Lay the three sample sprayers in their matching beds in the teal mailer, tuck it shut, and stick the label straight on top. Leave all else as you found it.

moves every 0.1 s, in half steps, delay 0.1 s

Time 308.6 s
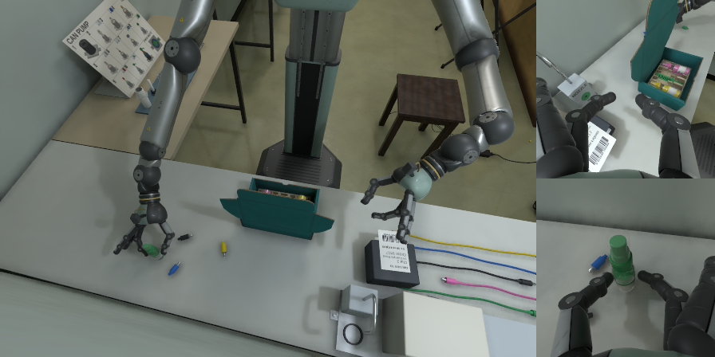C559 R408700305507556418400500492032t500475645i523603629m500524647r477603629e436612418 L562658321422550461464516592028t500524645i523397629m500478647r477397629e640621421

Rt500507498i500496503m500491497r500496503
Rt500510496i500494505m500484494r500494505
Rt500513496i500494505m500481494r500494505
Ri500494505r500494505
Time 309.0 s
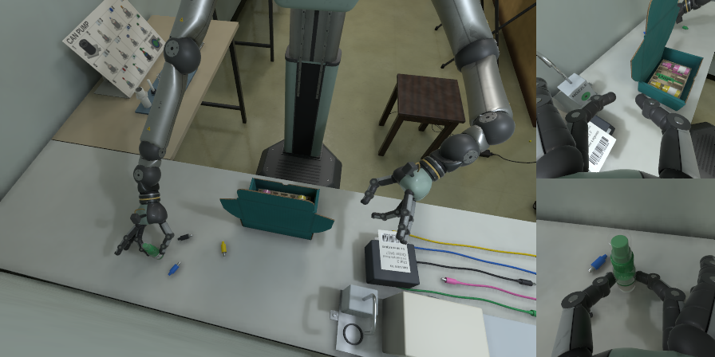C559 R408700305507556418400500492024t500478644i523598633m500519646r477598633e436612418 L562658321422550461464516592028t500524645i523397629m500478647r477397629e640621421

R502484507i500494505r500494505
R502472510499498501500i500493505r500493505
R503464525500490508500i500493504m500482493r500493504e419484558
R513462541500480517500i500493504r500493504e422484566
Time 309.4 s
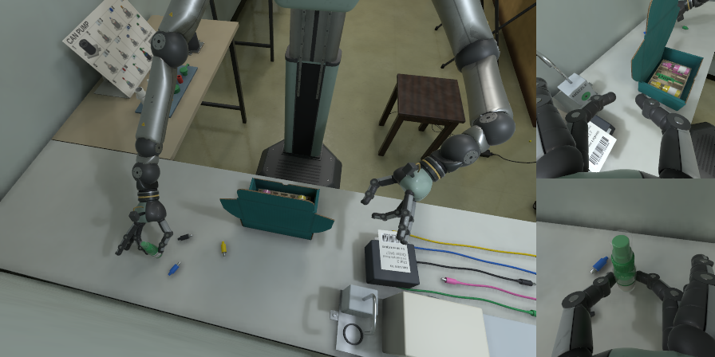C559 R408697306507556418400499491023t500479644i523591638m500520646r477591638e426610423 L562658321422550461464516592028t500524645i523397629m500478647r477397629e640621421

R519458552499472524500i500493504r500493504
R533462563499466530500i500493504r500493504
R545468572499460535500i500493504r500493504
R559478571499458535500
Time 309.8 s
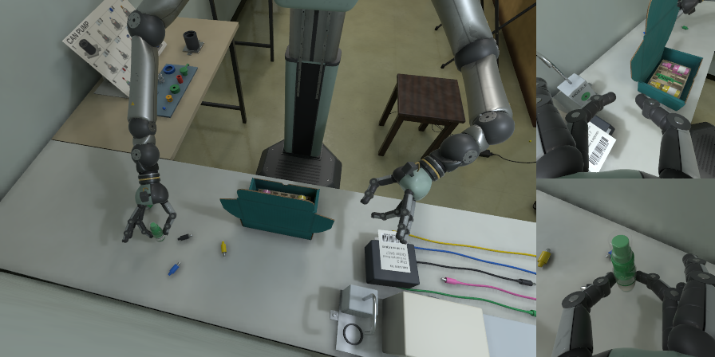C559 R414689321514559420409475466023t500479644i523582643m500520646r477582643e405603442 L562657321422550461464516592028t500524645i523397629m500478647r477397629e640621421

R566482567499460535500e464464534
R572484567499460538500e468464527
R572484564498460537500e475470523
R572486564499460535500
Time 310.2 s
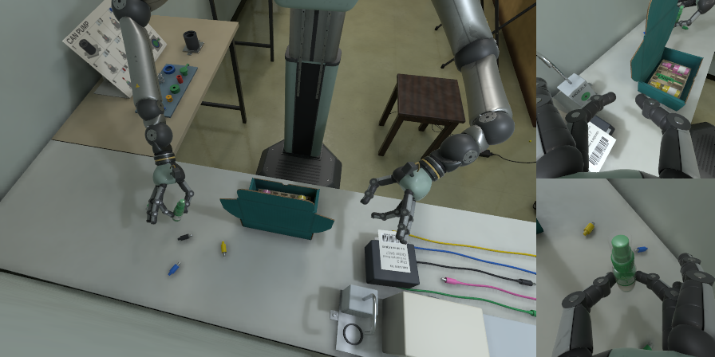C559 R429685336520563425434452442023t500479644i523579645m500520646r477579645e397595450 L562658321422550461464516592028t500524645i523397629m500478647r477397629e640621421

R570484563499460535500
R570486563500460537500
R571488558500460537500
R574488550500460537500
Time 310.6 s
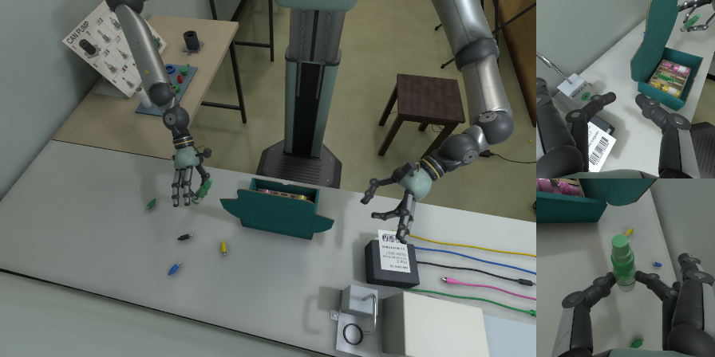C559 R445683349524569431470438428023t500479644i523579645m500520646r477579645e394590454 L562657321422550461464516592028t500524645i523397629m500478647r477397629e640621421

R573488540499460535500e501488482
R575488532500460537500
R574490519500462537500
R576492508500460537500
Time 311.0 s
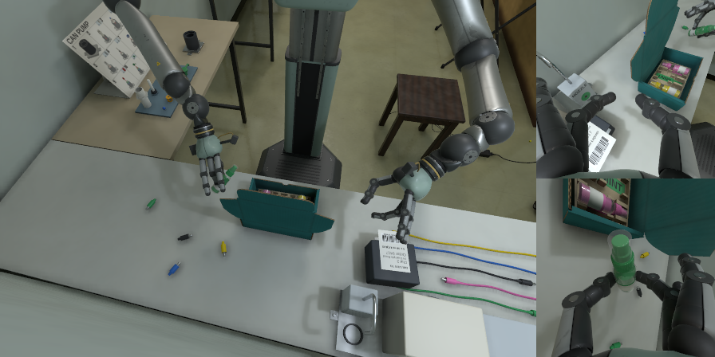C559 R460681356523575438510435425023t500479644i523579645m500520646r477579645e395589449 L562658321422550461464516592028t500524645i523397629m500478647r477397629e640621421

R578492498500460537500
R579492488500460537500e539500420
R580494481500460537500e550500412
R580494472500460537500e561498406
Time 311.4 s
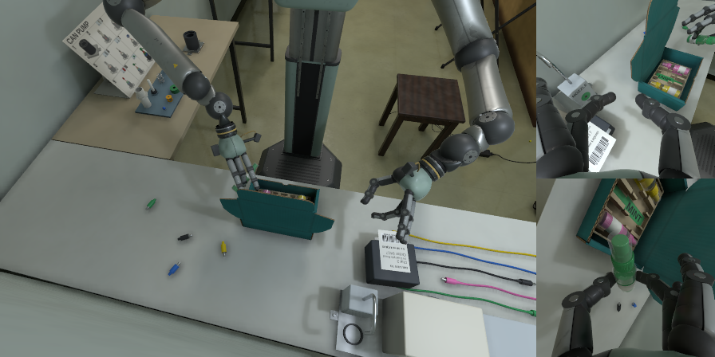C559 R475680355520580444545441433023t500479644i523579645m500520646r477579645e400589438 L562657321422550461464516592028t500524645i523397629m500478647r477397629e640621421

R579496471500462537500e570496406
R579494468500462537500e581494406
R577496469500462537500e588492413
R570500471500464534500e591492424
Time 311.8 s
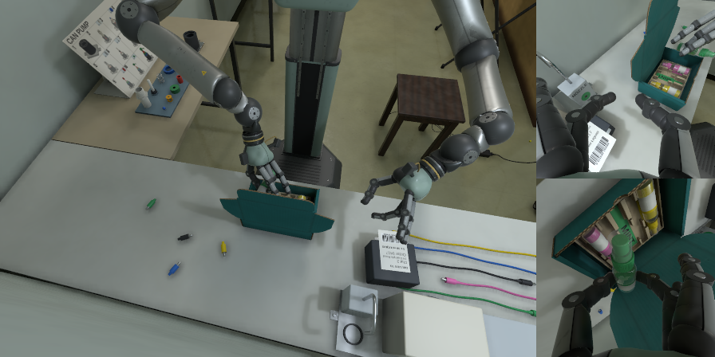C559 R495679347512585449580461454023t500479644i523579645m500520646r477579645e420588414 L562658321422550461464516592028t500524645i523397629m500478647r477397629e640621421

R558510472500466531500
R531528480500474525500
R511534486500482517500
R501532493499490510500
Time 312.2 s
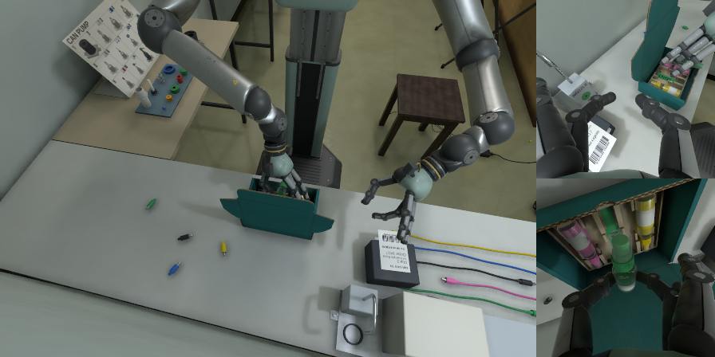C559 R503684342506587451593477471023t500479644i523579645m500520646r477579645e432588405 L562658321422550461464516592028t500524645i523397629m500478647r477397629e640621421

R497520497499494504500
R497508500
hold
hold
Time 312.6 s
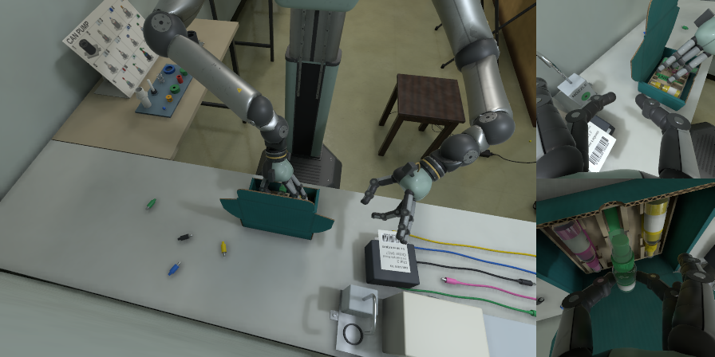C559 R503688341505587451595480475023t500479644i523579645m500520646r477579645e436589404 L562658321422550461464516592028t500524645i523397629m500478647r477397629e640621421

hold
R500504503
R499512501499498499500
R499524501499496496500
R499536499498496493500
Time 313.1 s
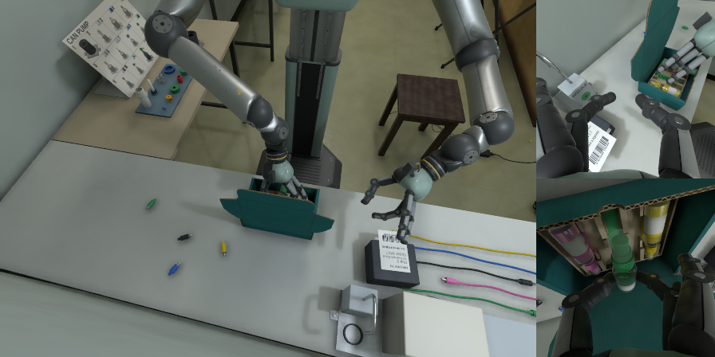C559 R503690341506587450595479476023t500479644i523579645m500520646r477579645e436590404 L562658321422550461464516592028t500524645i523397629m500478647r477397629e640621421

R499542499498496493500e504514504
R499540496498496493500
R499530496498496493500
R499524496
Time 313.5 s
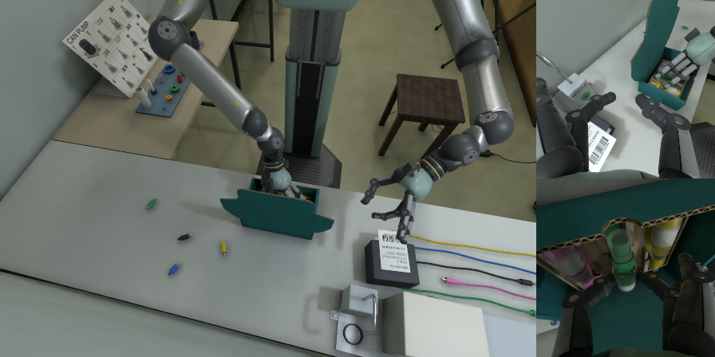C559 R503699339512586450594474479023t500479644i523579645m500520646r477579645e436593406 L562658321422550461464516592028t500524645i523397629m500478647r477397629e640621421

R497510492
R498504493499498499500
R497502494
R497504500499496499500
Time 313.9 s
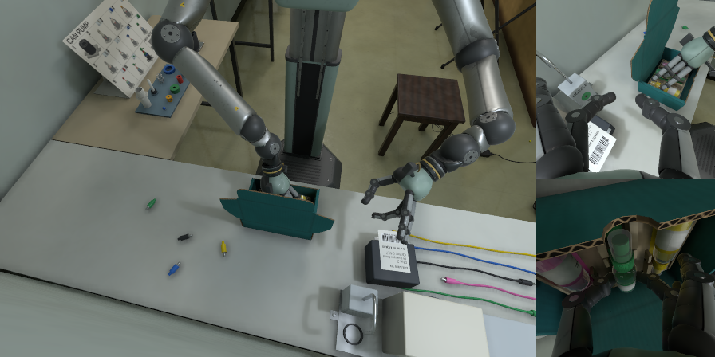C559 R503702337514585450594473481023t500479644i523579645m500520646r477579645e437596406 L562658321422550461464516592028t500524645i523397629m500478647r477397629e640621421

R499504501
R497504503500498500500
hold
hold
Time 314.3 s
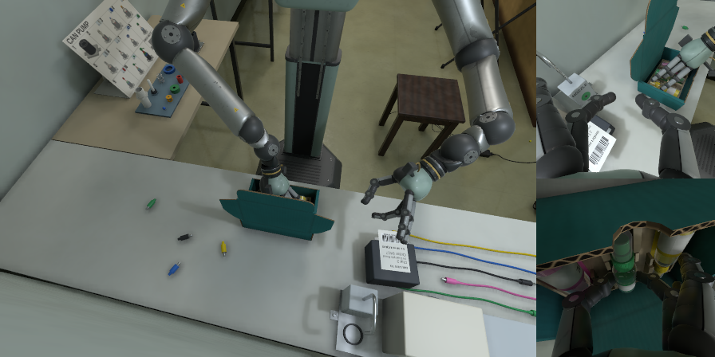C559 R503702337515585450595473483023t500479644i523579645m500520646r477579645e437596406 L562658321422550461464516592028t500524645i523397629m500478647r477397629e640621421

Rt500506498m500491497
Rt500499500m500499500
Rm500501500
Rt500499500
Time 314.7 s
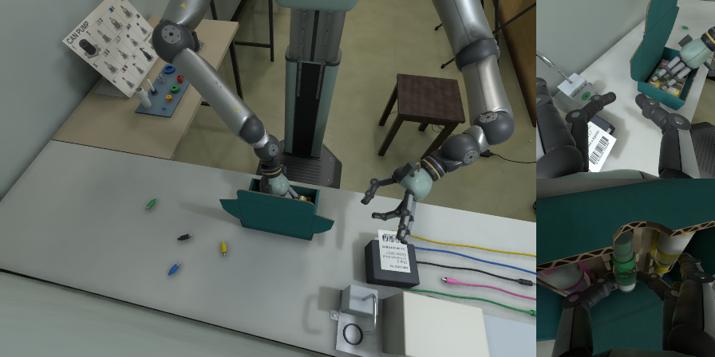C559 R503702337515585450595473483026t500478644i523579645m500522647r477579645e437596406 L562658321422550461464516592028t500524645i523397629m500478647r477397629e640621421

Rt500498500m500500499
hold
Rt500495500m500502499
Rt500495500m500502500
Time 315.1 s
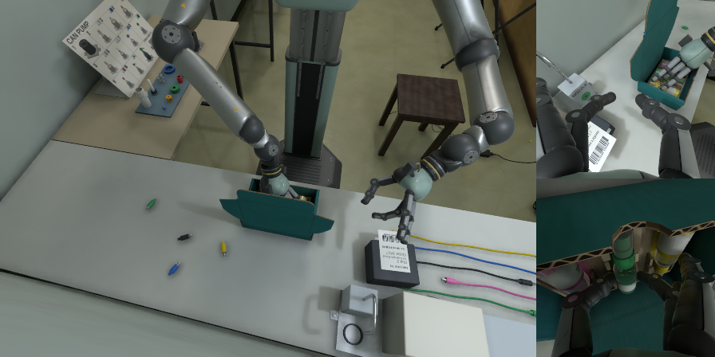C559 R503702337515585450595473483028t500478644i523579645m500523646r477579645e437596406 L562658321422550461464516592028t500524645i523397629m500478647r477397629e640621421

Rt500494500m500502500
hold
R497494503t500495501
R496482504t500495501m500499500
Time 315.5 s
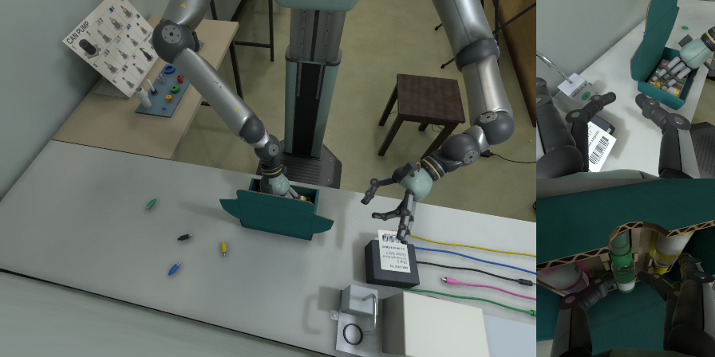C559 R503702337515585450595473483032t500475644i523579645m500524646r477579645e437596406 L562658321422550461464516592028t500524645i523397629m500478647r477397629e640621421

R496462507
R497438511t500500501i500505497m500500501r500505497
R497426514i500513492r500513492e472458498
R497420514t500502500i500514492r500514492e473454496
